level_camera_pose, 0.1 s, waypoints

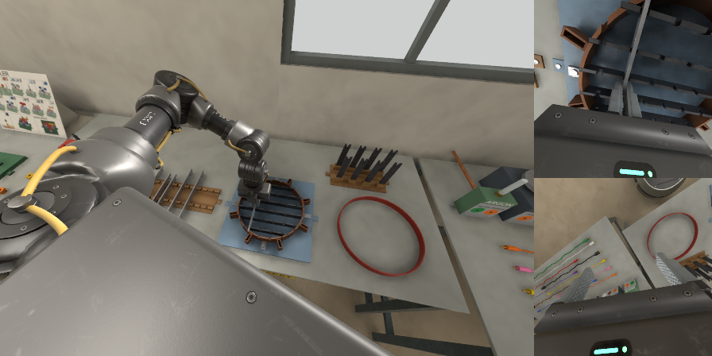R 596 232 6, 0 100 0, -87 0 50, 110. L -44 647 363, 0 100 -1, 98 0 -19, 5. Base. Head 30 53. Camera 692, 0 80 60, 100 0 0
R649558252500600500413500550110 L489662341500600499598500481005 B500500500 E500500

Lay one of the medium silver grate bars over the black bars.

L489662341500600500598500480000 E498500
